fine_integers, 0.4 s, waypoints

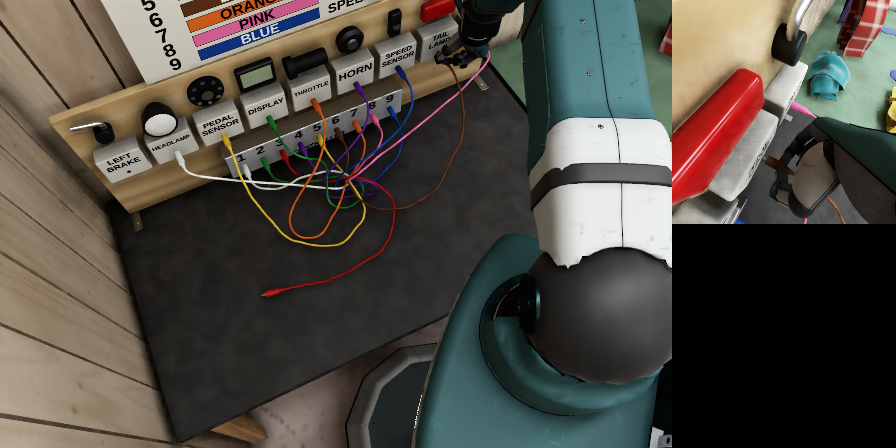R 309 -604 174, 57 13 -81, -60 -61 -51, 1, tips 16 34 107, 19 54 109, 7 45 63. Base. Camera 188 181 990, 21 -39 -90, -92 -39 -4
30913,-60410,17371,-24364,11198,-6817,72,1637,3409,10653,1868,5424,10859,659,4538,6254,0,0,0

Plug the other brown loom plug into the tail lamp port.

31455,-60805,17559,-24361,11166,-6853,0,1942,5195,9563,2374,3421,9262,659,4537,6267,58,-7,12
